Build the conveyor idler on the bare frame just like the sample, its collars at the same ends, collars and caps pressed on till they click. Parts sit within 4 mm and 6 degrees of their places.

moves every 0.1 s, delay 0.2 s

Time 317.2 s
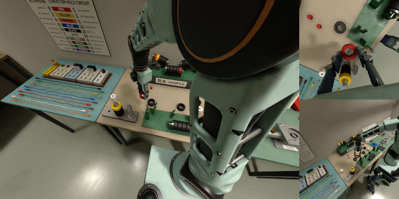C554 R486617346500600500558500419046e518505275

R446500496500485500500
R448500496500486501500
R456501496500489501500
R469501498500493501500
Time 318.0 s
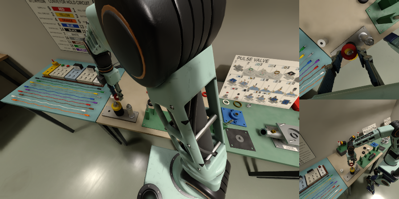C554 R451617343500600499581499442046e502512281

hold
R494501493
R489503487
R488508485
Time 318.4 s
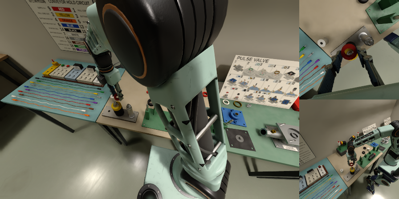C554 R450617343500600499581500441046e502512281

R490512487
R494512492e493502496
R497511497
R500510500
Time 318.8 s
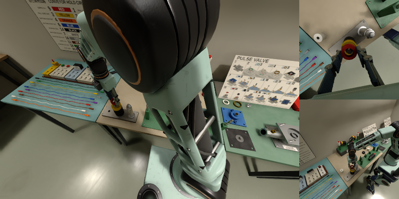C554 R446621337500600500581500441046e500513279

R500509501
R500508500
R500510499
R500514500
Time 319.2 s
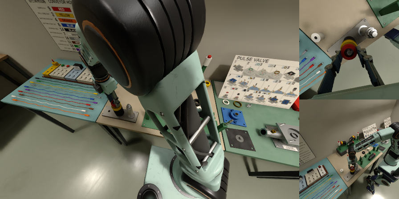C554 R445625337500600499581500441046e497514279

R500511500
R500512499
R500515500
R500516500
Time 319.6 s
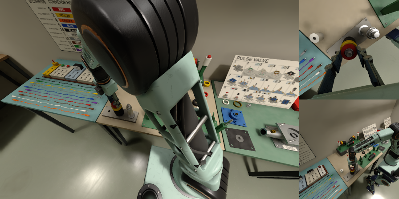C554 R445628337499600500581500441046e496515280

hold
R499509500
R499503500
R500497500
